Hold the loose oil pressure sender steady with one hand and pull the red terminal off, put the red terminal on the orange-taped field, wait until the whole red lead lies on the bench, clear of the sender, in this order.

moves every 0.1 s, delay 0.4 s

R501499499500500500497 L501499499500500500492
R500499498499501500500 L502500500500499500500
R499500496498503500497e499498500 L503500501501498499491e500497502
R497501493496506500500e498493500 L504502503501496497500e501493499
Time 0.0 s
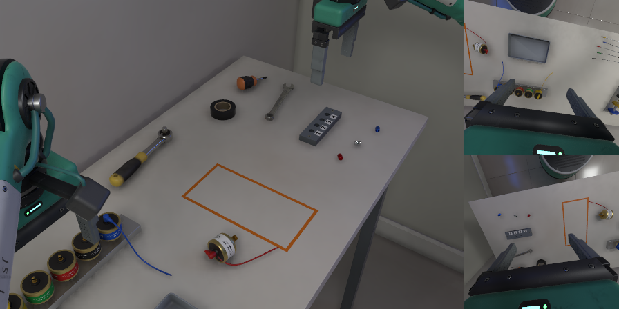C540 R547607438500600500443500418110e631592444 L453606328500600500443500418110e465591243

R495502490494509499497e497491499 L506503505501493496492e501490498
R492504487492513499500e496490499 L510505508502490495500e501490500
R490505484491515499496e497488499 L512506511503488494492e501492501
R487507480490515500500e494492499 L514508514503488494500e501493503
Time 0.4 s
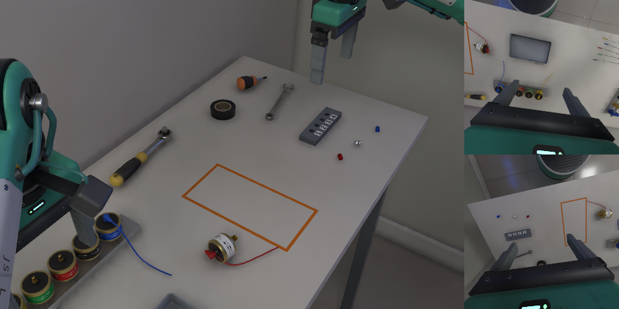C540 R546608436500600497439497420104e631590443 L454607329502600501446502416094e465589243

R485509477489515500497 L516511516502488494492e501494505
R483510475489516499500 L518512518502488494500e500500509
R481511474490516499497 L519513520503488494492e499508512
R480512473490516500500 L519514520503488494500e499512512
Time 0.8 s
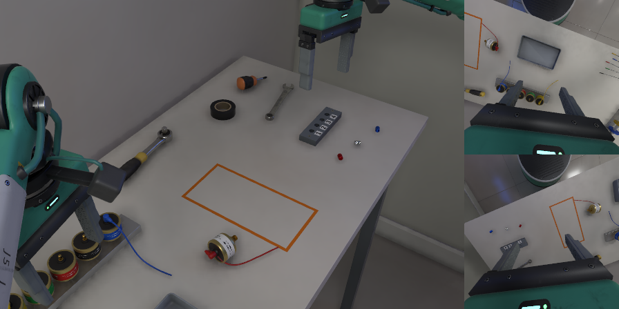C540 R541610430499599483424489436097e630586443 L459610334510599505461509408078e465585243

R481512473489515500497 L519515520503488493492e500511511
R481512474489515500500 L520515520503488493500
R481513474490516499497 L519515520503488494492
R481513474490516499500 L518515519502488494500
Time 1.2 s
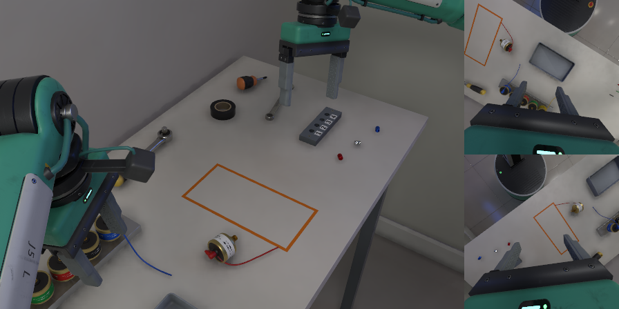C540 R533616419494595469411481459091e626588443 L467616343518598511480514403062e465587247

R481514474489515500497 L518516519502488494492
R480514476489515500500 L517516519503488494500
R481515476490516499497e494510499 L518518519503488494492
R481516476490516499500 L517518518503488494500
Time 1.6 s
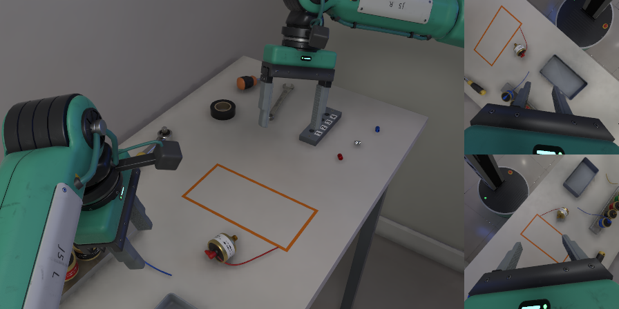C540 R524622408487589456404478484085e622594443 L475623352525595518499518402046e465591251

R482517476490516500497 L517519517503488494492
R482517478490516500500 L515520516503488493500
R483518479489516500500 L514521516503488493500
R484519481489515500500 L512521514502488494500
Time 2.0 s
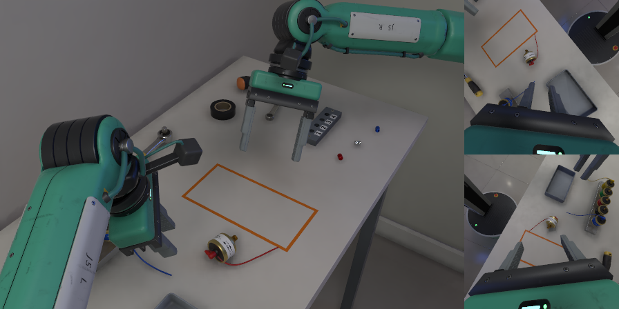C540 R515629398476581447403479511079e619598442 L483631361529592526519521404030e466597254

R487519484490515500500 L511520511502488494500
R489517487490516499500 L509519509503488494500
R491516490490516499500 L506517507503487494500
R493514493490515500500 L504515505503488494500
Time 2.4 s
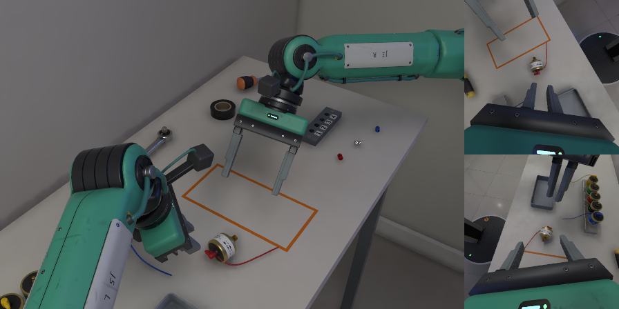C540 R507637389463572441408483537076e618605442 L488641368533588535538521410022e466604256

R495513495491514500500 L503513503502489494500
R497511497492512500500 L502510502502491495500
R498508497493510500500e505504500 L502508501502492497500
R499506498495507500500 L501506500501494498500
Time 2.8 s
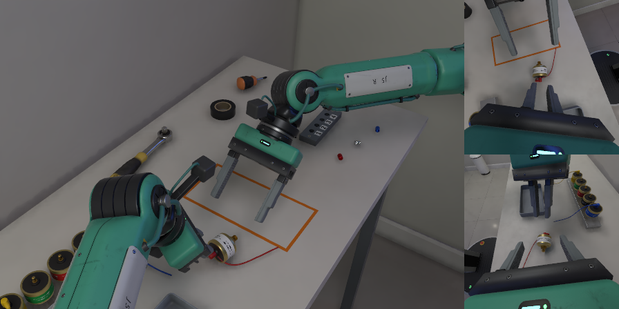C540 R503644385450564441420492559076e620611441 L491649371534583544556520420022e467611254

R500503499498504500500 L501504499501497498500
R501502500499503500500
hold
hold
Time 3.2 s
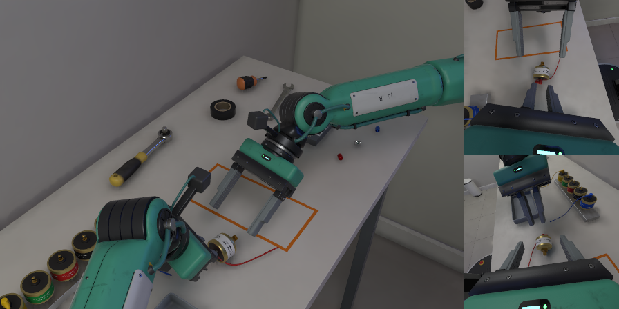C540 R501649384442558443430499571076e623613441 L492653372533580550567518428022e467614252

hold
hold
hold
R500499498
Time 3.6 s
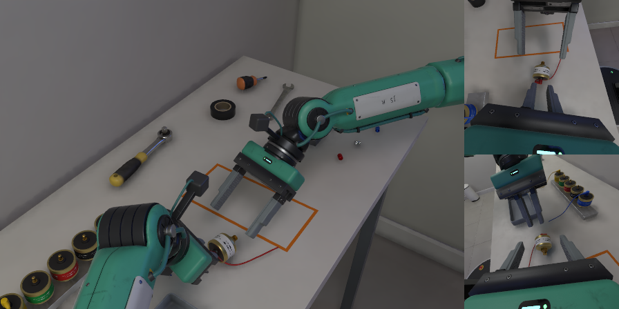C540 R501649384440557444431500573076e624613442 L492653372533580551568517428022e467615251

R501498498 L501498498500499500500
R501498498
L501499499500500500500
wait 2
R499502498
R497507496500499500496 L501501501
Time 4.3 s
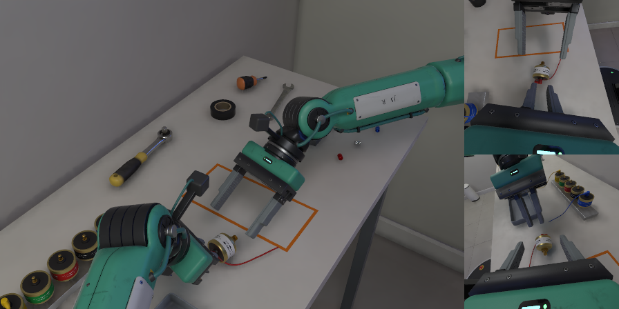C540 R502649384440557444431500573076e624613442 L492653372533580551568517429022e467615251

R495514494 L501503502500499500500
R494519493500499500494 L502504504
R495521494 L502504504
R497520496500500500494 L502504504500499500500
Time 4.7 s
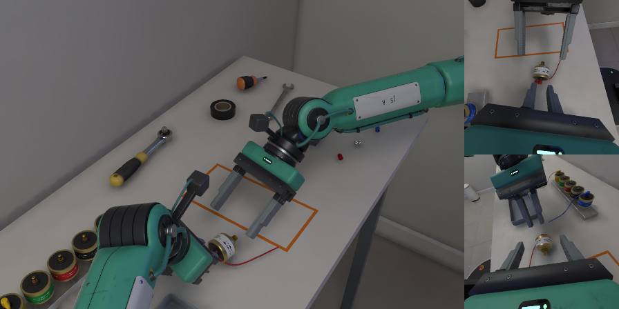C540 R501650383440557444431500573076e623614441 L492653372533580551568517429022e467615252

R499516497 L502503503
R500509498501499500500 L502502502
R501504499
hold
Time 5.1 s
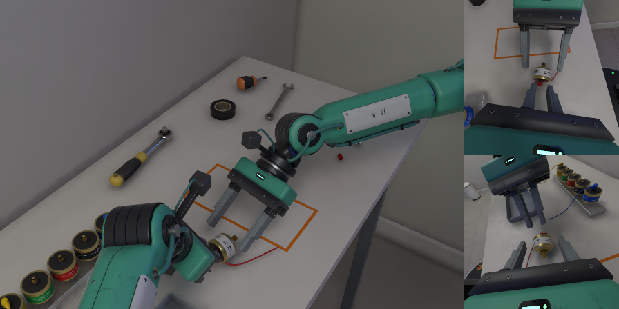C540 R498659381441557443430500572060e620619440 L492655374533580551569517429022e467616254

L501499499
R500499499500500500460
R500499499500500500460
R500499499500500500460
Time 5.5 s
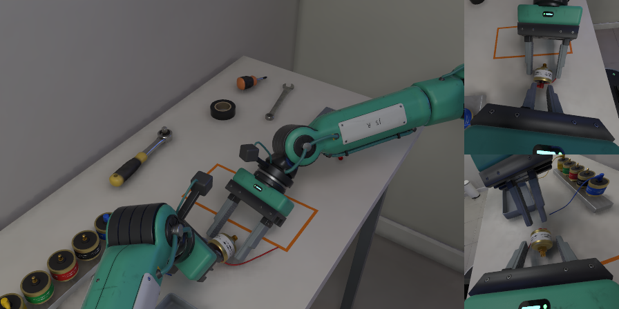C540 R498663381442558442430500571060e619620439 L493656375532580551569517430022e468616254

R501499499500500500490
R501499499500500500490
R501499499500500500490
hold
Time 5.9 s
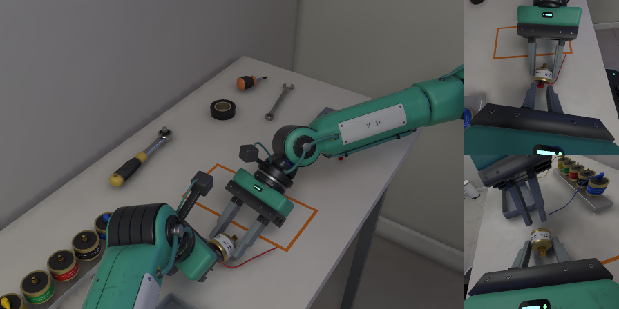C540 R498663381442558442430500571044e619620439 L493656375532580551569517430022e468616254

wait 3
L501502500
L502506501
L502510502
L501511502
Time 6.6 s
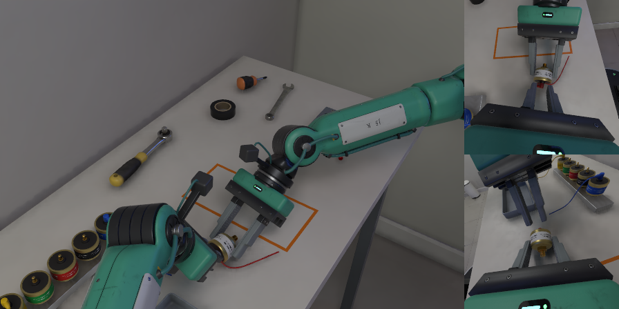C540 R498663381442558442430500571044e619620439 L493656375532580551569517430022e468616254

L501511502
L500509501
L500506500
L500503499
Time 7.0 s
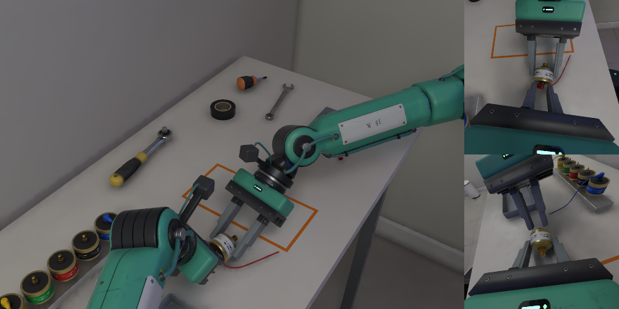C540 R498663381442557442430500571044e619620439 L493660377532580551569517430022e468619255

L501502499
hold
L502500499500500500478
hold
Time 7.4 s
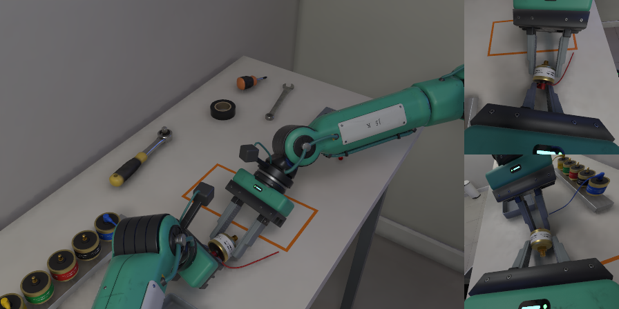C540 R498663381442558442429500571044e619620439 L493663377532580551569517430022e469620256

hold
hold
hold
hold
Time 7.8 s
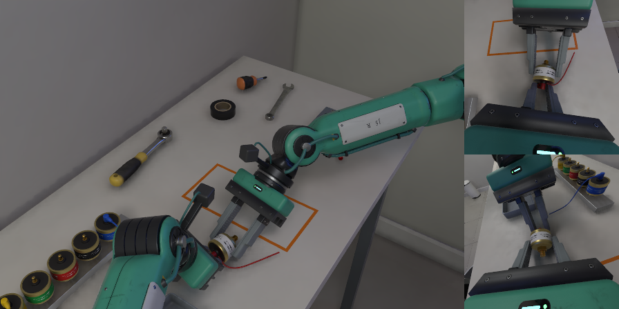C540 R498663381442558442429500571044e619620439 L493664377532580551569517430010e469620256

L500500498
L499500497
L497500495
L495500494
L493500492
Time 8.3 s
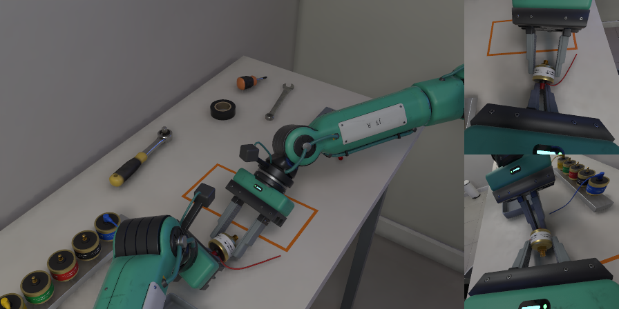C540 R498663381442558442430500571044e619620439 L493664377532580551569517430009e469620256

L491500490
L490500490
L490500490
hold
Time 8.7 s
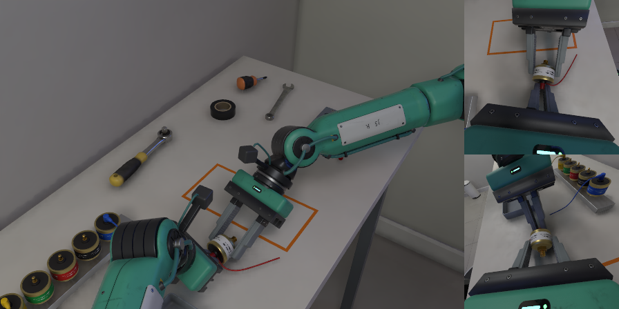C540 R498663380442557442429500571044e618621439 L492664376533579552569517430009e469621254

hold
L492500493
hold
L492500493499499502500e498494497
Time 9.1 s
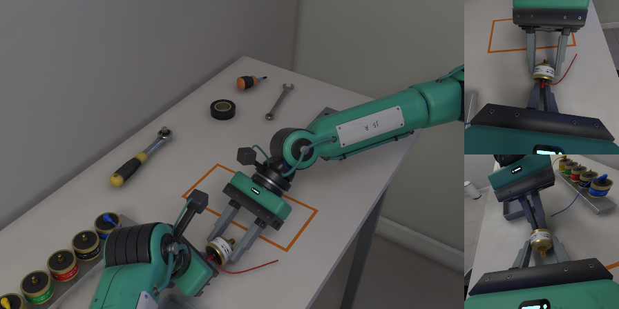C540 R497663379442557442429500571044e618621439 L491664375534579552569517430009e468621252

L491500493500499503500
R506499508 L490500492502499505500
L489500491503499506500
R507499508 L490499491503499506500
R507499508 L493498493504499505500
L498499497504500504500
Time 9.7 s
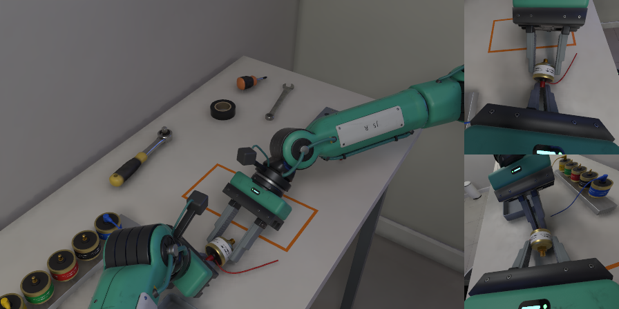C540 R497663379442557442429500571044e618621439 L491664374532578553569520430009e468620251

L499499498
hold
R501499499
R501499499 L501499499500500500517
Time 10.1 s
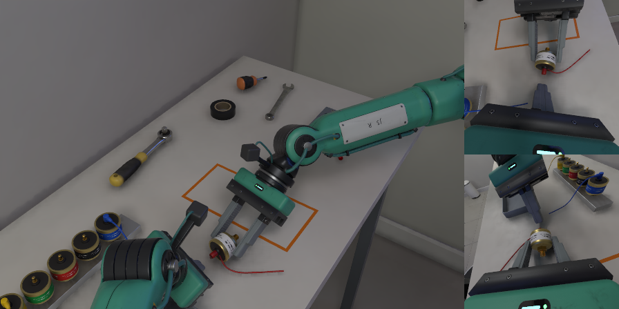C540 R499663382442557442430500571044e620621439 L488664372525577558568529432000e468620246

hold
L502498500499500499500
L503496501
L504496503498500499500
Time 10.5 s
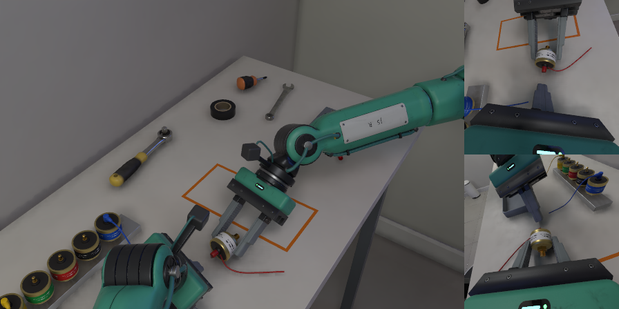C540 R499663382442557442430500571044e620620440 L487664372525577559567530432000e468620246

L506497505498500498500
L508497507498500498500
L509499508498500498500
L509501509
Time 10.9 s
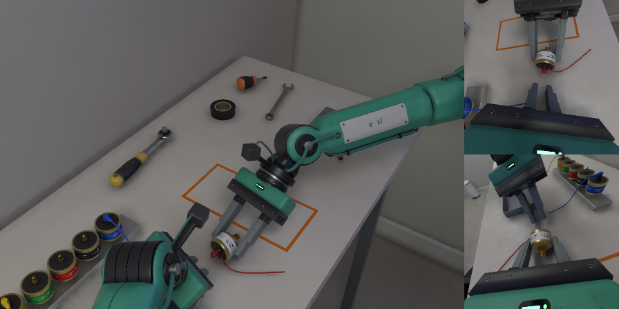C540 R499663382442557442430500571044e620620440 L488663372526577558567529432017e468619247

L508502508499500499500
L506503505498499498500
L505503503
L503502502499500499500
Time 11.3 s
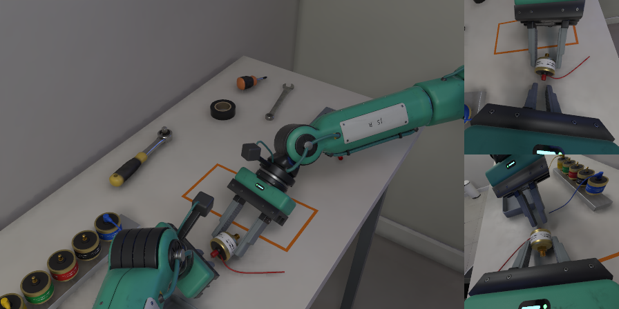C540 R499663382442557442430500571044e620620440 L491663376528578555568524431017e468619253

hold
hold
L501499499500500500483
hold
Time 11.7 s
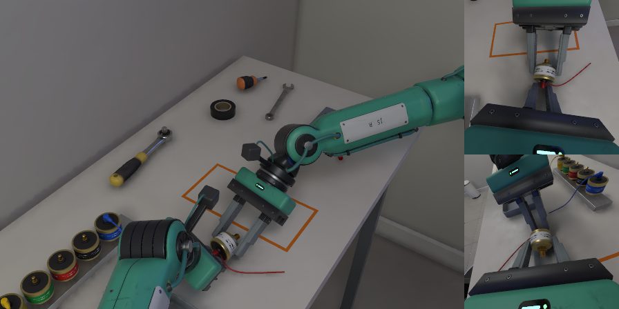C540 R499663382442557442430500571044e620620440 L494664378529579554569521431017e469620256

L500499499
hold
hold
hold
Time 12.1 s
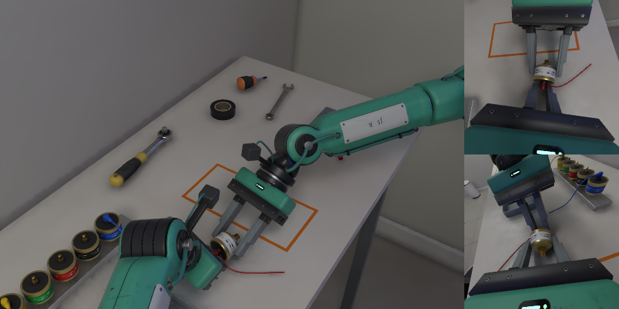C540 R499663382442558442430500571044e620620440 L494664378530579553569520431010e469620256

L499499498
L498499497
L496499495500499501500
L495499494
L493499493499499501500
L492498493
L492498493499497502500
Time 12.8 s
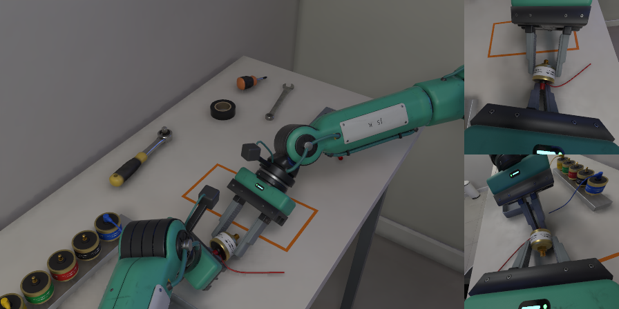C540 R499663382442557442430500571044e620621439 L494664378530579553569521431009e469620255

L492499493499496502500
L492499493499500501500
L492498493499504501500
L491498492499500501500
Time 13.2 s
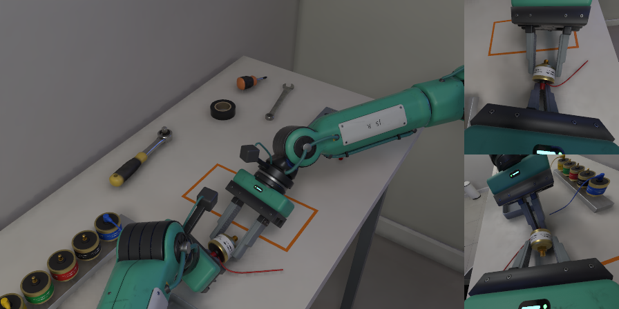C540 R498663381442557442430500571044e619621439 L493664377530579553569521431009e468620254

L491499492499494501500
L490499492498495502500
L491498492498500502500
L492499493499501501500
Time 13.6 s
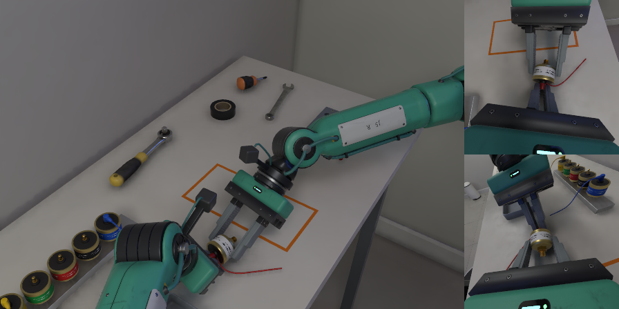C540 R498663380441556442430500571044e619621439 L492664376530579553568521429009e468620254

L492499494
hold
hold
L496498497
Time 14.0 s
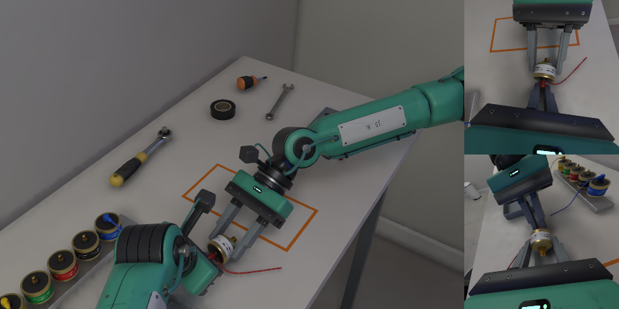C540 R498663380441556442430500571044e619621439 L492664375529580553569521431009e468620253

L499498500499499501514
L501498502499499501506
L502498502
L502498499
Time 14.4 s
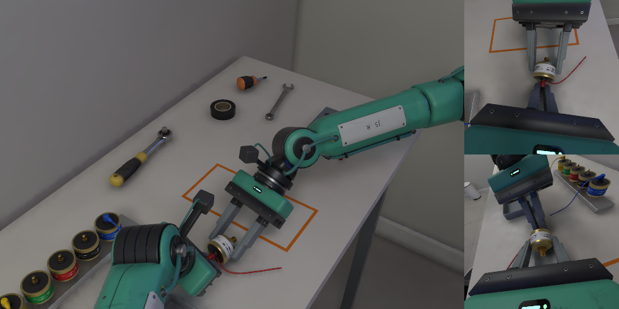C540 R498663380441556442430500571044e619621439 L492664375529580553569521431009e468620253

L498497495499500501500
R500499499 L496495488498501501500
L497494482498502501500
L506494478497503501500
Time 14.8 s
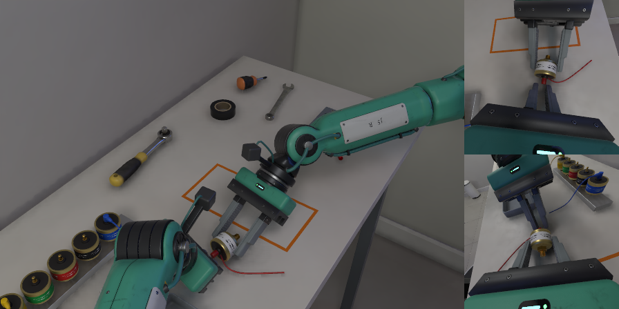C540 R499663382442557442430500571044e620620440 L492664376528580552570521431015e468619254

L517494478496503501500
L527495484494504502500e498489501
L532497492494505503500
L534498500493505503500
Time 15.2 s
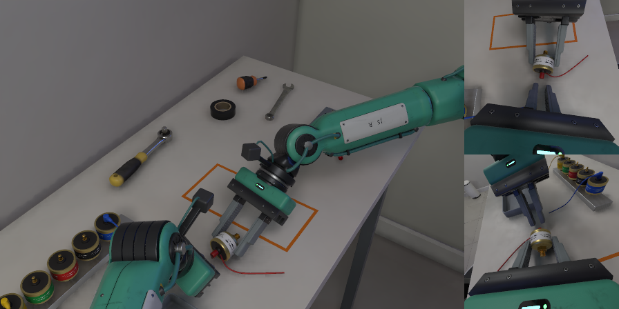C540 R499663382442557442430500571044e620621439 L490662371527582550568520430015e467617250

L533500505492505502500
L529500510491507503500
L524501513490508504500
L517500514489507504500
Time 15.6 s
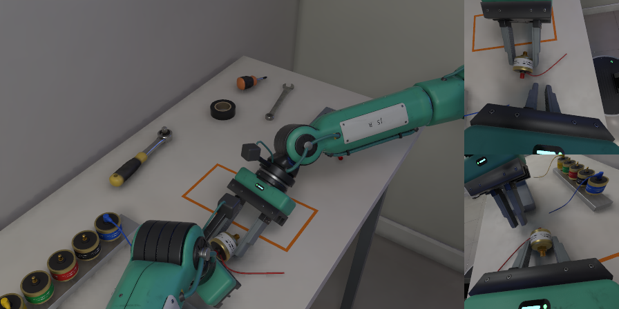C540 R499663382442558442430500571044e620620439 L502661365527587541563516424015e467613253

L512500512490507503500
L506500508492506503500
L502500504495504502500
L501499501498502501500
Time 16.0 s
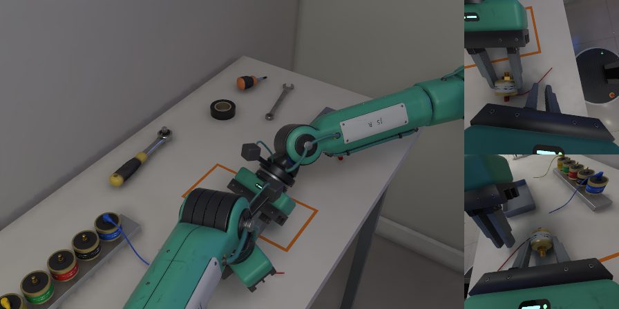C540 R499663382442557442430500571044e620620439 L514661370526593525554508416015e470609270

hold
L500499499
hold
hold
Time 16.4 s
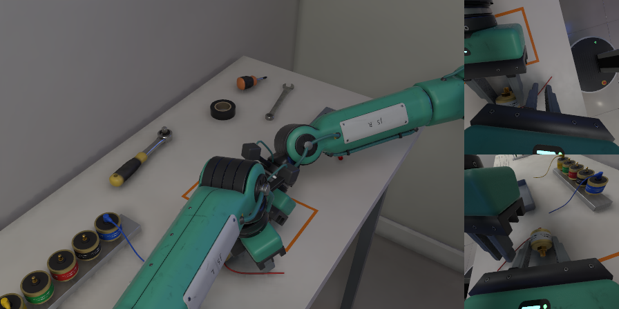C540 R499663382442557442430500571044e620620439 L516662374524596513547500412015e472607278

hold
L501502497500502500500
L501505495500504500500
L501509495500505500500
L502511496500505500500
L502509497500504500500
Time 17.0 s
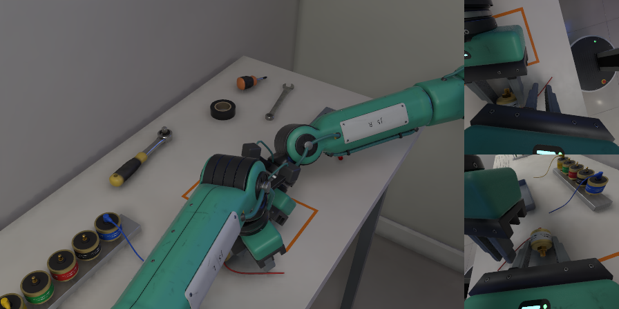C540 R499663382442557442430500571044e620620439 L516662374524596513547500412015e473607278

L501505498500504500500
L500501499
hold
hold
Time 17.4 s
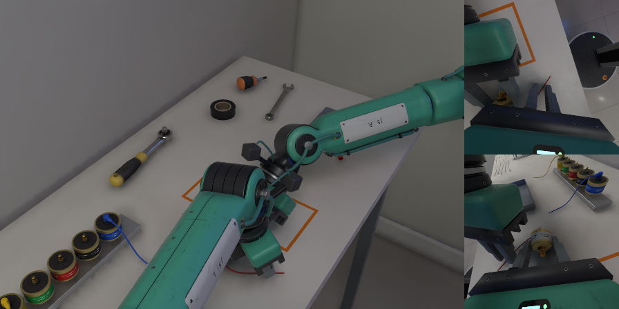C540 R499663382442557442430500571044e620620439 L517666372525596511541500409015e473609278

L500501499500500500485
hold
hold
hold
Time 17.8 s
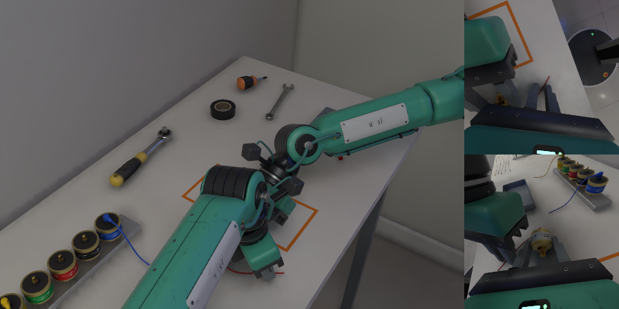C540 R499663382442557442430500571044e620620439 L517667372526596510538500407015e473609278

hold
hold
hold
hold
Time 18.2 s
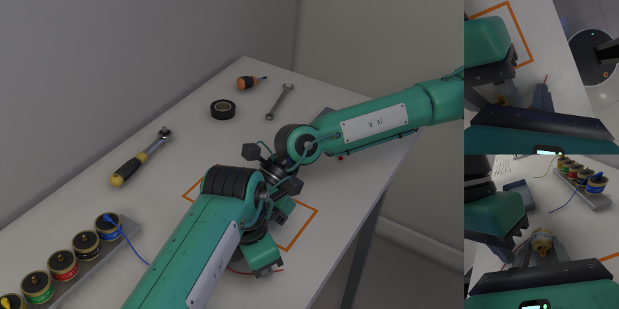C540 R499663382442557442430500571044e620620439 L517667372525596510538500407000e473609278

hold
hold
hold
hold
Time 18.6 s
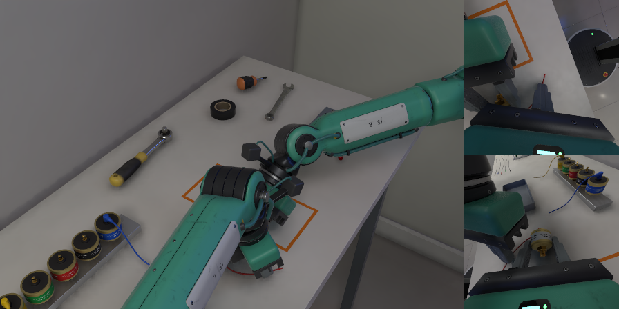C540 R499663382442557442430500571044e620620439 L517667372526596510538500407000e473609278

hold
hold
hold
hold
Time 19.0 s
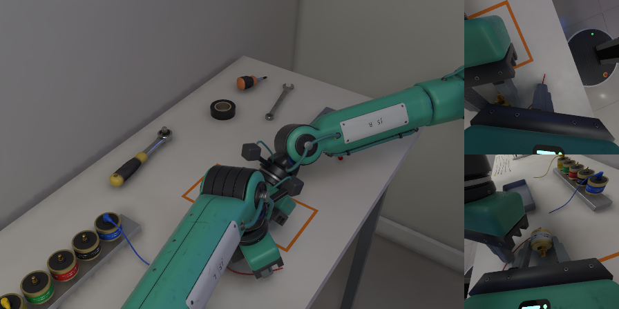C540 R499663382442557442430500571044e620620439 L517667372526596510538500407000e473609278

hold
hold
hold
hold
